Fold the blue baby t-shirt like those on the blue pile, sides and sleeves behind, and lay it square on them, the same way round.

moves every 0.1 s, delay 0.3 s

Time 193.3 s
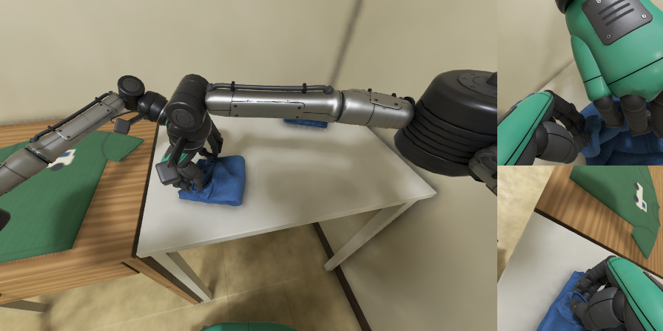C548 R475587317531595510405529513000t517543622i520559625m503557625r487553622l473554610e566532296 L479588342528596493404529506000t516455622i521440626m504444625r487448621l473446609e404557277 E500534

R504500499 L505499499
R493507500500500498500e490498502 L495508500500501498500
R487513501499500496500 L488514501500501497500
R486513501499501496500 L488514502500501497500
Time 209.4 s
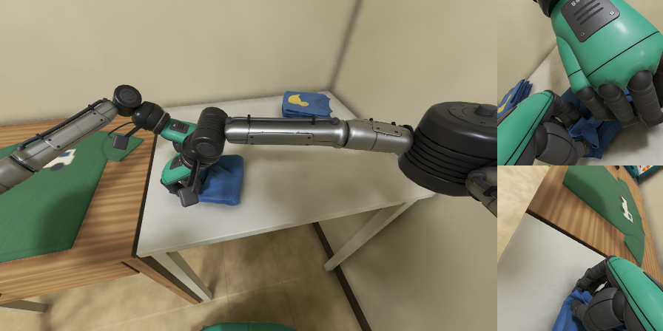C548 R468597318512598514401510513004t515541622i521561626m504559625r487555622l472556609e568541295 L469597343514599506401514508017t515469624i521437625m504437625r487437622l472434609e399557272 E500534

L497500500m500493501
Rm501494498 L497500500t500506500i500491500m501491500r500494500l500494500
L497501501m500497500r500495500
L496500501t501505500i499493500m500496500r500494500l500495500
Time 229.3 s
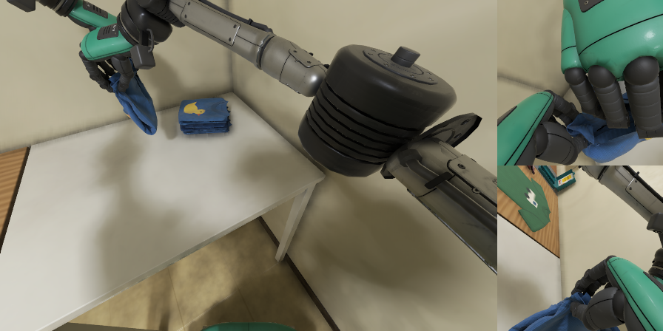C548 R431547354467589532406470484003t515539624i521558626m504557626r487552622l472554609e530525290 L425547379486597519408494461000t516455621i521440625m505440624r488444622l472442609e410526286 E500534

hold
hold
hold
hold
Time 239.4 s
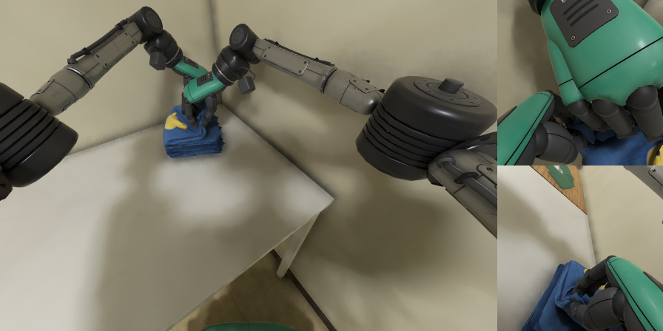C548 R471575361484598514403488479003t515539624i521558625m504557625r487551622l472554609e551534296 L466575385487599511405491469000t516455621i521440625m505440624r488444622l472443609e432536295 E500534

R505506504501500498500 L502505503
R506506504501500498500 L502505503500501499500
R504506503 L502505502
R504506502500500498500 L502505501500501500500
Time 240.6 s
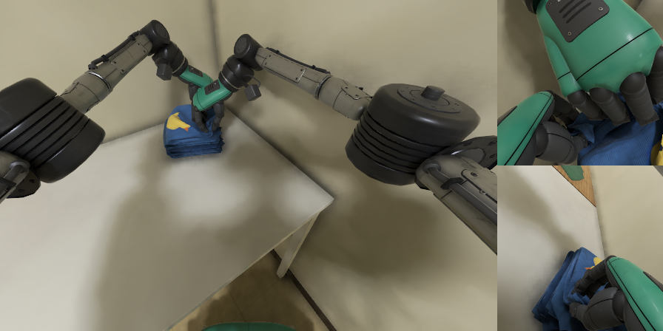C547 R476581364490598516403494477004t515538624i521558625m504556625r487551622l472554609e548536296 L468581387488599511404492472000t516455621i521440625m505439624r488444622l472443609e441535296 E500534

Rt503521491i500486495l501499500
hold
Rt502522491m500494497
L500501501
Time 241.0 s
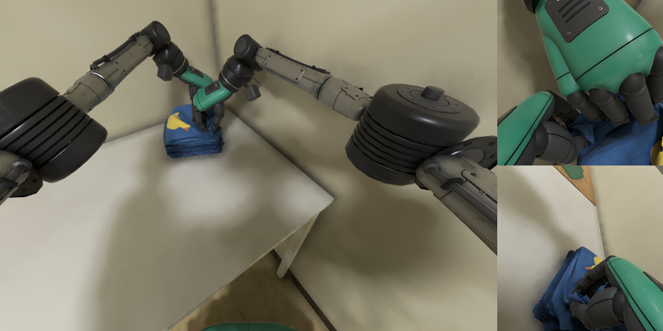C547 R476581364490598516403494477003t515539624i522558626m504556625r487551622l473553609e548536296 L468582387488599511404492472000t516455621i521440625m505440624r488444622l472443609e442535296 E500534

hold
Rr500499500
hold
hold
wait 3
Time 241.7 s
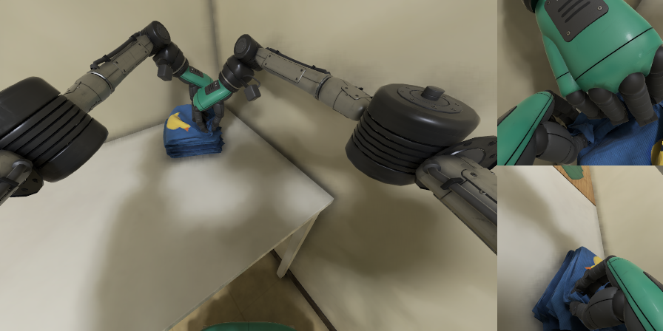C547 R476581364490598516403494477003t515540624i522559626m504556625r487551622l473553609e548536296 L468582387488599511404492472000t516455621i521440625m505440624r488444622l472443609e442535296 E500534

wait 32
R502503501500500498500t502520491r500501500 L504499501500500499500t501489495i499512496m500504499
R503502501500499496500t501511496i499491497m500497499r500503500l499503500 L508498502501500497500t500497499i499507498m500502500r500497500l500497500
R504502501501499496500t500497499i499500499m500504500r500508500l499508500 L509498502501500496500t499510502i500499499m500498500r500493500l500493500
R504502502501500496500t500496500m500503500 L505499501501500496500t499513503i500498500m500498501
R504502502501501496500t500490500i500506499m500508500r501509500l500509500 L504499501501500495500t499517502i500493500m499494500r500492500l500492500
R503501501501500496500t500494501i500502500m500505501r500505500l501505500 L502499501502500495500t499512502i500496501m499498501r500497500l500497500
R503500501501500496500t500490500i500507500m501510500r500508500l500508500 L502499501502500495500t499513500i500494500m500494500r500494500l500494500
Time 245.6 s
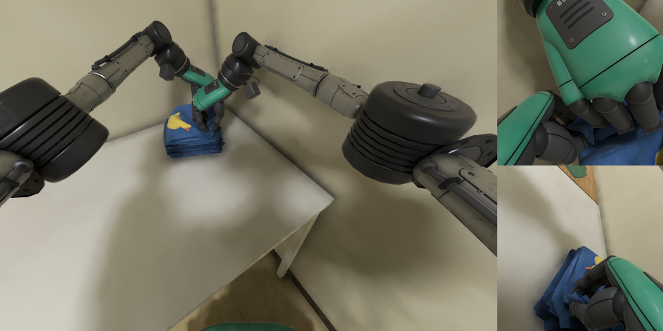C547 R477581364494598516403498476007t515537624i521560626m504558625r487556622l472558609e547535295 L471581388492599512404496472005t516460623i521440625m504439625r488440622l472438609e442536296 E500534

R502500501501500496500t500497500i500504500m501507500r500504500l500504500 L502499501501500496500t500507500i500498500m500498500r500498500l500497500
R502500501501500496500t500495500i500508500m501512500r500508500l500508500 L502499501501500496500t500509500i500495500m500494500r500494500l500494500
R502500500501500496500t500499500i500505500m500507501r500504500l500504500 L503499501501500496500t500502500i500497500m500497500r500497500l500497500
R503500500501500496500t500495500i499509500m500510500r500507500l500507500 L502500501501500495500t500501500i500494500m500495500r500494500l500495500
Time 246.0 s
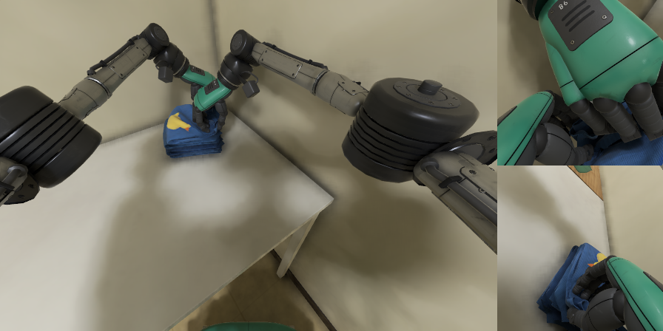C548 R479581364499598517403503477023t515527625i521566625m504565625r487564622l472566610e546533295 L472580388499599514404503472027t515476624i521434625m504434625r488433622l472431609e438538296 E500534

R502499500501500496500t500497500i499506500m500506500r500503500l500503500 L502499501501500495500t500499500i500496500r500497500
R502499501501500496500t500494500i499509500m500509500r500506500l500506500 L502499500501500496500t500502500i500495500m500495500r500495500l500495500
Ri500507500 L502498500502500496500
R500500500500500498500 Lt500501500
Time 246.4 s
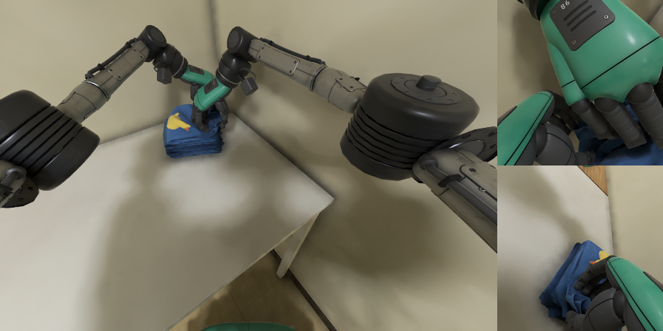C547 R480581365504598519403509477035t515524624i521573625m505574625r487571622l472573610e544532295 L473580389505599515404509472037t515480624i521428625m504429625r487428622l472426609e437539295 E500534

Rt500498500m500502501
Ri500501500
Rm499500501
R500500500i501500501m499499501 L500499500
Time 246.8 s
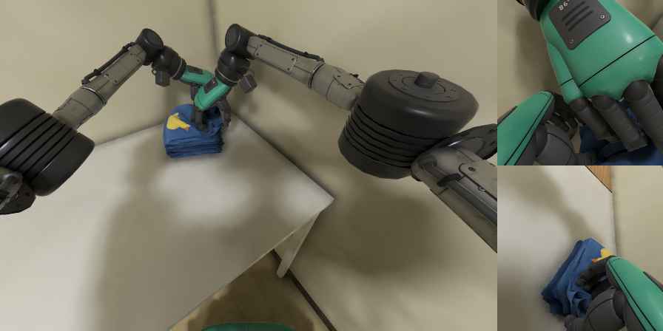C547 R480580365508598519403512477045t515519624i521579625m504580624r487576622l472578610e543532295 L474580389509598517405514472042t515482624i521425625m504425625r487424622l472422609e434541295 E500534

R500496499501500501500i501499501m500498501 L500495500
R500491499502500501500i501498501m500498501 L500491500
R500488499502500501500m500498500 L501488500
R500487499502500502500i500498500e510491501 L501487500
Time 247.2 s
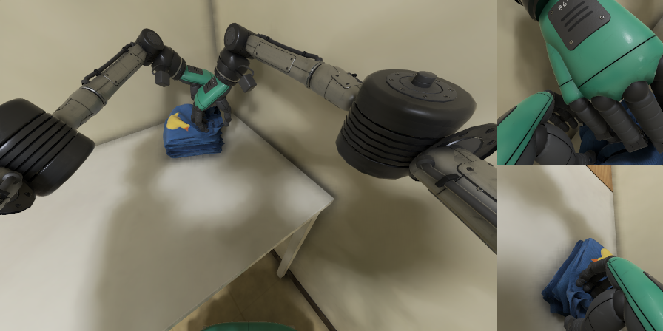C548 R481580365508598520403512477045t515518624i521578625m504578626r487576622l472578610e544531295 L474579389509598517405514472042t515482624i521425625m504425625r487424622l472422609e435541295 E500534

R500487499503500502500m500498500 L500487500
R501487499m500499500 L499487499
R498489498502500502500 L493489499
R496488497502500503500 L486490499
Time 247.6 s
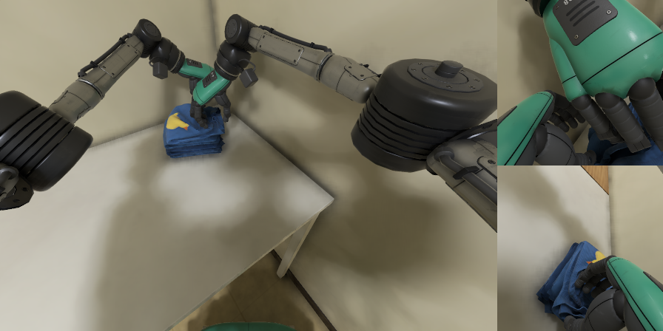C547 R480575365505597523403511478043t515518624i522576626m504576626r487576622l472578610e549528295 L474574389509598517405514472042t515482624i521425625m504425625r487424622l472422609e435538295 E500534

R495488496502501503500 L482491499
R494487495502501503500 L482491499
R495488495501501503500 L482490498
R495488496501500503500 L483490498
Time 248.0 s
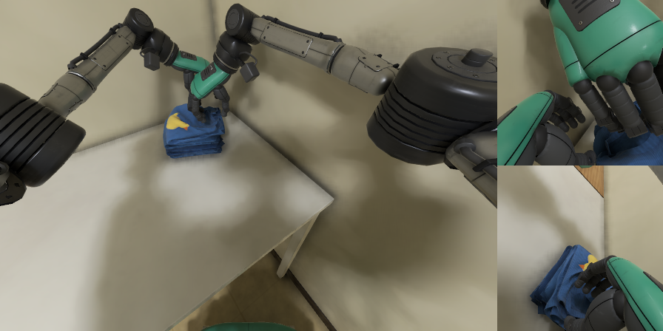C548 R479570364502596526403508478042t515518624i521576626m504576626r487576622l472578610e552526295 L470570389509598517405514472042t515482624i521425625m504424625r487424622l472422609e433536295 E500534

R495488496502500503500 L482491499
R494488495502501503500 L482491499
R495488495502501503500 L482490499
R495488496502501503500 L482490498
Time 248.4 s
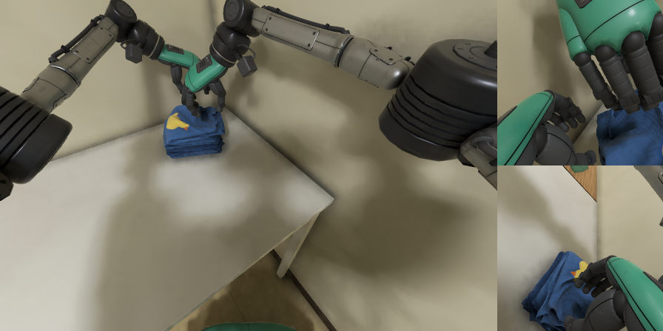C548 R476565362498596529402504479042t515518624i521576626m504576626r487576622l472578610e555525295 L461566388509598517405514472042t515482624i521425625m504424625r487424622l472422609e431534294 E500534

R495488496502501503500 L483490499
R495489496501500503500 L484492498
R497492497501500502500 L490494498
hold
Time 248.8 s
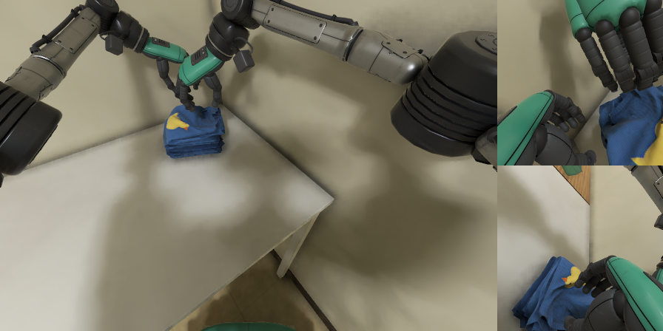C547 R474560361495595531402501481042t515518624i521576626m504576626r487576622l472578610e558523295 L455562388509598517405514472042t515482624i521425625m504424625r487424622l472422609e432529294 E500534

hold
hold
hold
hold
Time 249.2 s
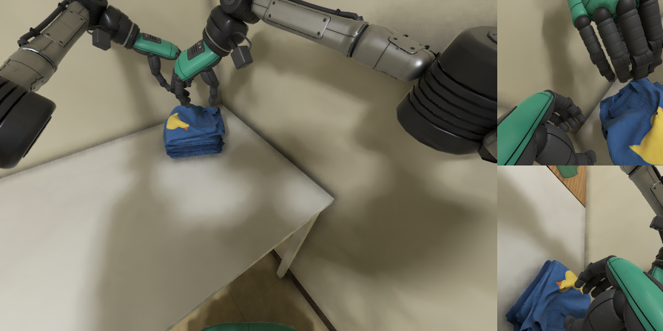C548 R473558360493594532402500481042t515518624i521576626m504576626r487576622l472578610e559523295 L452561387509598517405514472042t515482624i521425625m504424625r487424622l472422609e431528294 E500534

R498491497e499491499 L502500500499499500500t500494500i500506500m500506500r500506500l500505500
R497482494 L503500500499497500500t500488500i500511500m500511500r500512500l500511500
R496475492500501500500 L504500500499497500500t500488500i500512500m500512500r500513500l500511500
R497476492 L503501499499497500500t500498500i500501500m500501500r500506500l500506500
R497476493500501499500 L504501499499497499500t501492498i500505499m500502499r500505500l501505500
R497477493 L504501499499496500500t500497500i500504500m500504500
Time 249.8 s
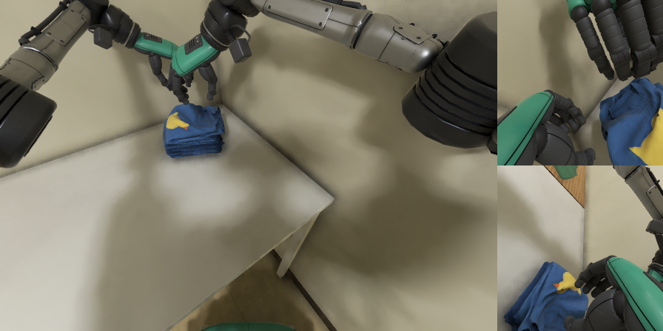C548 R472552358493594532402500481042t515518624i521576626m504576626r487576622l472578610e559519294 L453561387508598516406513469022t515472624i521434626m504434625r487434622l472432609e429530294 E500534

R496477493500501500500 L504501499499497500500m500505500e492503497
R496477493 L504500499499497500500t500501500i500501500m500501500
R496476492500501500500 L504500499499497500500t501492498i500505499m500502499
R497477492 L504501499499497500500t500499500i500501500m500502500
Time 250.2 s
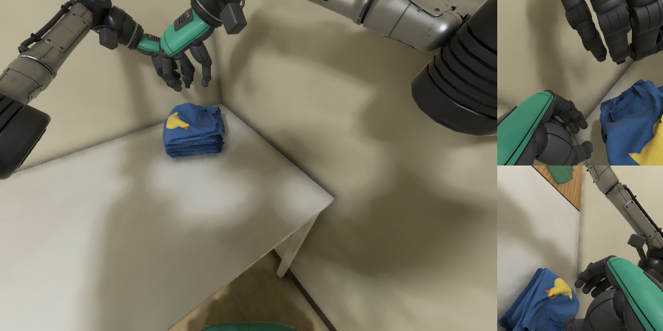C548 R471543355495594532402500482042t515518624i521576626m504576626r487576622l472578610e558514293 L455562387508599515407513465014t515468624i521439625m504438625r487439622l473436609e426532293 E500534

R498479493499501500500 L504503499499496500500t500494499i500503499m500502500
R499480494499501500500 L505506497498494499500t501488496i499506498m500504499
R499480494e496488495 L506508496498494499500t499503501i500498500m500500501
R499480494500502500500 L505507496498494499500m500499500
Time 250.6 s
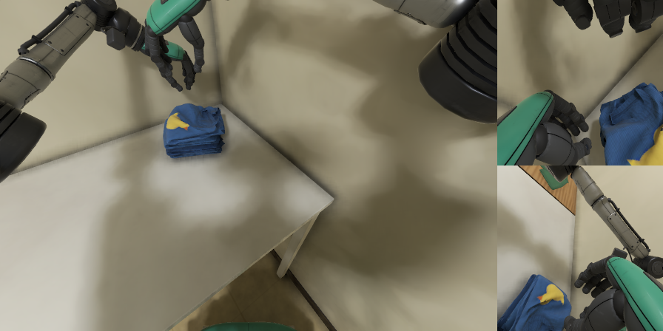C547 R470535353495594532401500483042t515518624i521576626m504576626r487576622l472578610e556510292 L456562387507599514409512461009t516464623i521441625m504440625r487439622l473437609e424534292 E500534

R499480493 L506506496498495499500m500498501
R499482492 L506508495498494499500
R499481493499501500500 L506508496498494500500
R499481494 L506507496499494500500
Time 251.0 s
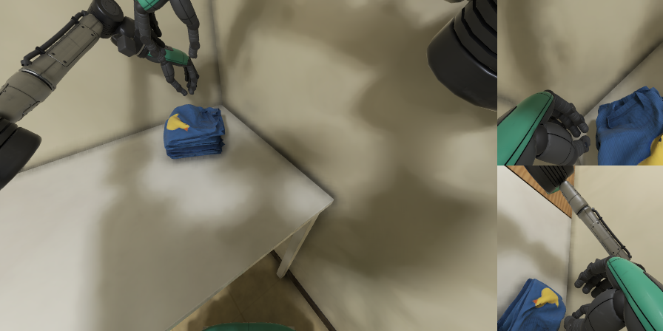C547 R469527351495595532401500486042t515518624i521576626m504576626r487576622l472578610e555506291 L458566386507599512413512453010t515465624i521440625m504440625r487439622l473437609e420538291 E500534

R500480494500502499500 L506507496499494499500
R500480493 L506507496498494499500
R499481493500501500500 L505507496498495499500
R499482494499501500500 L506506496498495499500
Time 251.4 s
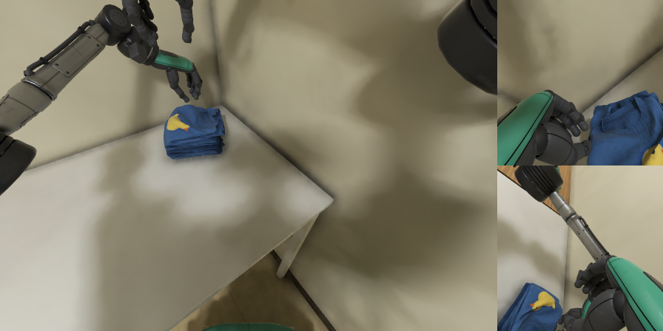C547 R469519348496595531401500487042t515518624i521576626m504576626r487576622l472578610e553503289 L461569384507599510417511445012t515467624i521439625m504439626r487439622l473437609e416541289 E500534

R500489496 L504504497
R500495498
hold
hold
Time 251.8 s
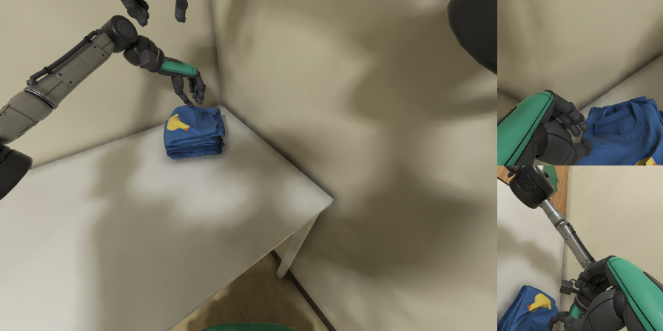C547 R469512345497595530401501489042t515518624i521576626m504576626r487576622l472578610e551500288 L463572382508599508422511439012t515467624i521439625m504439626r487439622l473437609e415543288 E500534

L499506501
L497513501
L497517501
L497515501
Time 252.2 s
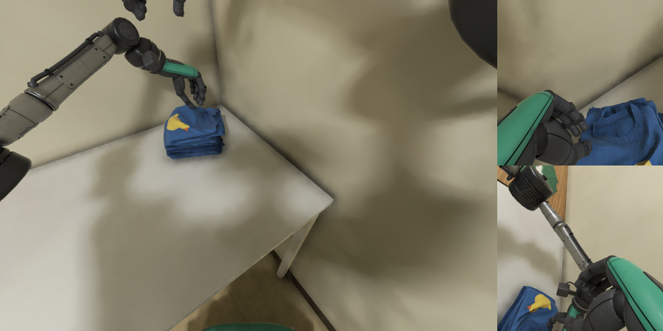C547 R469511345497595530401501489042t515518624i521576626m504576626r487576622l472578610e551499287 L463573383508599508422511439012t515467624i521439625m504439626r487439622l473437609e414544288 E500534

L499512501
L500509500
L500507500
L500506500t501500500
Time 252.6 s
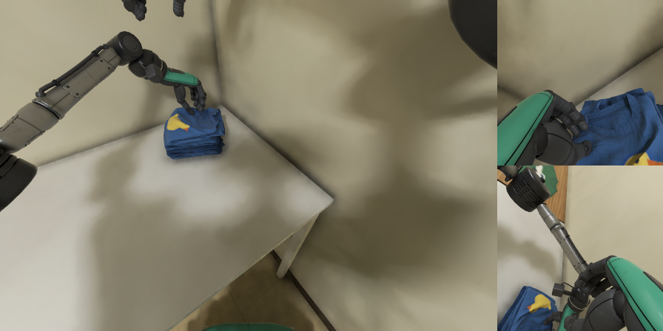C547 R469511345497595530401501489042t515518624i521576626m504576626r487576622l472578610e551499287 L462580383508599508422511439012t515467624i521439625m504439626r487439622l473437609e415546287 E500534

L502504500
L504502501
L505501502
L505501502
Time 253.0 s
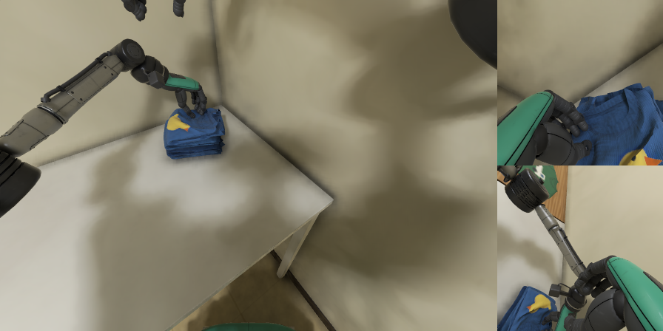C547 R469511345497595530401501489042t515518624i521576626m504576626r487576622l472578610e551499288 L462581383508599508422511439012t515466624i521439625m504440626r487439622l473437609e415547287 E500534

L505501502
L505500502
L505500502
L506500502
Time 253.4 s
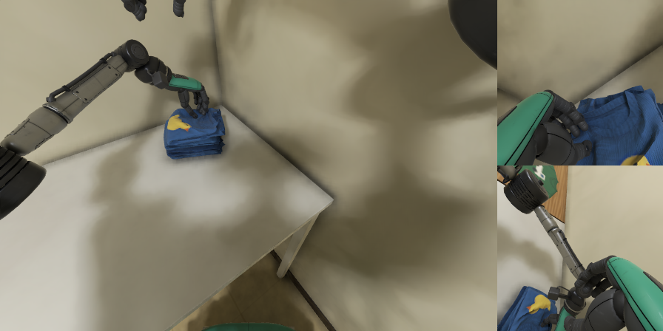C547 R469511345497595530401501489042t515518624i521576626m504576626r487576622l472578610e551500288 L464582384508599508422511439013t515467624i521439625m504440626r487439622l473437609e417547288 E500534

L506500502t500499500
L506500502
L505500502
L505500501
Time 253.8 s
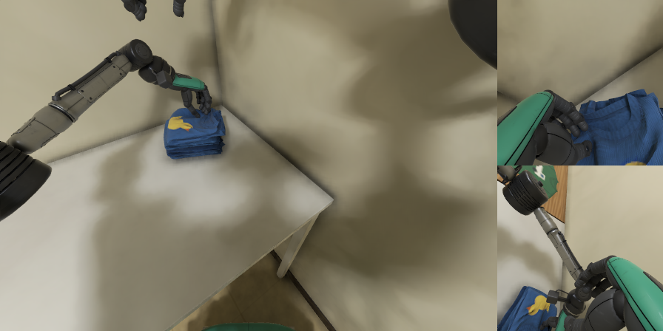C547 R469511345497595530401501489042t515518624i521576626m504576626r487576622l472578610e551499288 L467582385508599508422511439013t515468625i521440625m504440626r487439622l473437609e418547289 E500534

L505500501
L505500502t501498500
hold
Lt501498499
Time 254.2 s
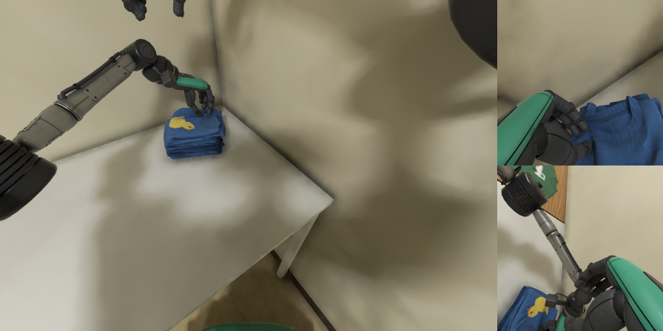C547 R469511345497595530401501489042t515518624i521576626m504576626r487576622l472578610e551499288 L468582385508599508422511439012t515467625i521440625m504440626r487439622l473437609e420547290 E500534

L500500500
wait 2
L500495500
L500490500t501500500
L500487500t500501500e496492501
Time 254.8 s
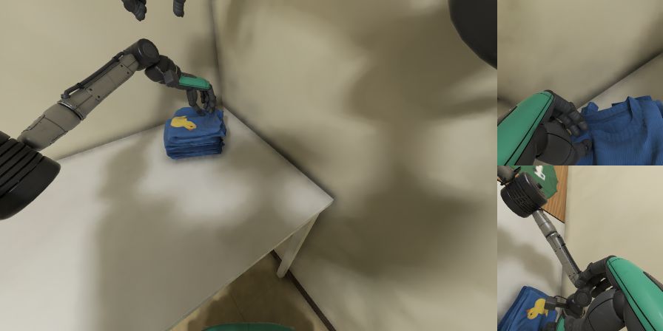C547 R469511345497595530401501489042t515518624i521576626m504576626r487576622l472578610e551499288 L469582386508599508422511439011t515466624i521440625m504440626r487439622l473437609e421547290 E500534

Re501497498 L500487499e497492501
L500487500e499494501
L500486499t499504501i500496501m500496500r500496500l500497500
L495490495500502500500t500510501i500491501m500491500r500490500l500492500
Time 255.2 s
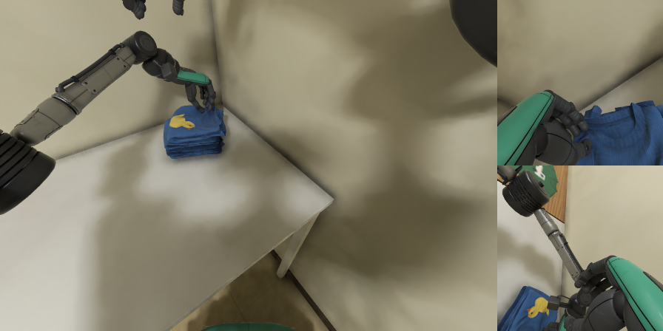C548 R469511345497595530401501489042t515518624i521576626m504576626r487576622l472578610e551499287 L469577385508599508422511439012t516466624i521440625m504440626r487439622l473437609e420544290 E500534

L489490493501504499500t500514500i500486500m500486499l500489500
L486490491502505499500t500516500i500485500m500485500r500488500l500487500
L486491490502506499500r500489500l500489500
L486490490501506499500t500506500i500495500
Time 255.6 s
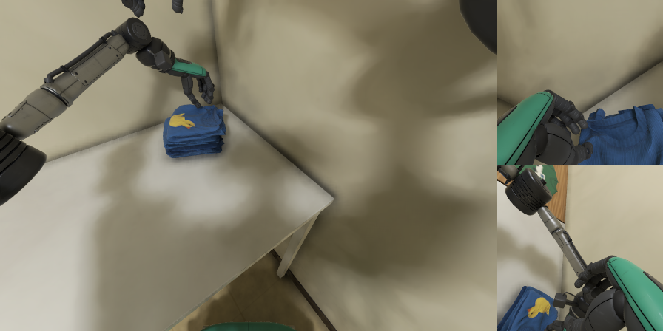C548 R469511345497595530401500489042t515518624i521576626m504576626r487576622l472578610e551498287 L467572384508599508420512441029t515475625i521431626m504431625r487431622l473429610e418542289 E500534

L487490491501506499500
L487490491501506499500
L486491491501506499500
L486495490501506499500
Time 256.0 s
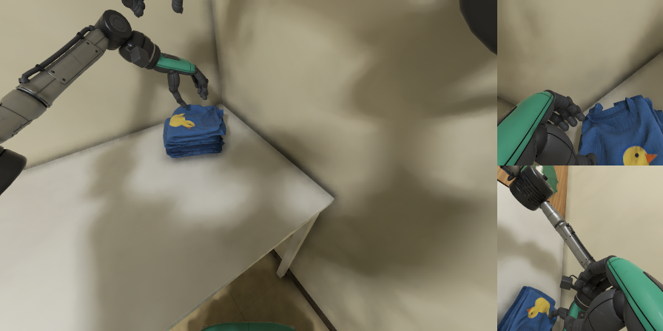C548 R469511345497595530401501489042t515518624i521576626m504576626r487576622l472578610e551498287 L461568380511599510415514449049t515486624i521421626m504421625r487421622l473419610e413542287 E500534

L487500490501506498500
L486503491500506498500
L486503491500506498500
L486502491501506498500
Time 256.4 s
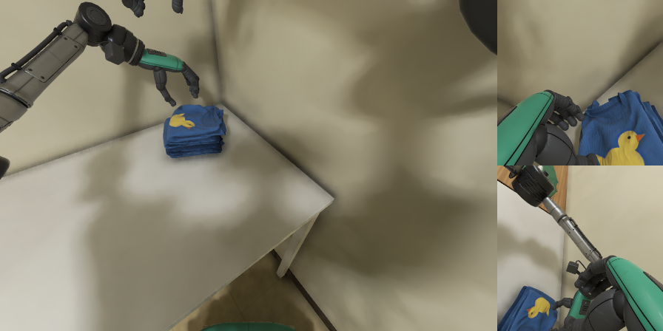C548 R469511345497595530401501489042t515518624i521576626m504576626r487576622l472578610e551498287 L456566376513599511412517456050t515486624i521421626m504421625r487421622l473419610e409543285 E500534

L487503490501506498500
L486503491500506499500
L487502492500506499500
L492501495
